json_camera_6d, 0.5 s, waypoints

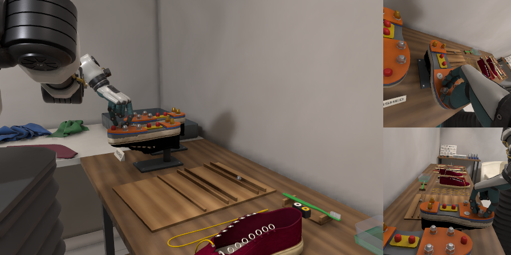R -248 -16 1122, 1 97 24, 97 5 -23, 20, tips 13 28 124, 25 64 125, 5 62 124, -10 42 57, -22 42 51. Base. Camera 418, -1 -97 -24
{"arm": {"position": [-0.248, -0.016, 1.122], "rotation": [0.236, -0.239, 0.942, 0.972, 0.048, -0.232], "gripper": 0.020, "thumb": [0.013, 0.028, 0.124], "index": [0.025, 0.064, 0.125], "middle": [0.005, 0.062, 0.124], "ring": [-0.010, 0.042, 0.057], "little": [-0.022, 0.042, 0.051]}, "base": [0.000, 0.000, 0.000]}

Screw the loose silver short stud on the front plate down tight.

{"arm": {"position": [-0.249, -0.015, 1.121], "rotation": [-0.040, -0.241, 0.970, 0.999, -0.015, 0.037], "gripper": 0.020, "thumb": [0.014, 0.029, 0.124], "index": [0.024, 0.065, 0.125], "middle": [0.006, 0.065, 0.125], "ring": [-0.010, 0.039, 0.064], "little": [-0.021, 0.039, 0.059]}, "base": [0.000, 0.000, 0.000]}
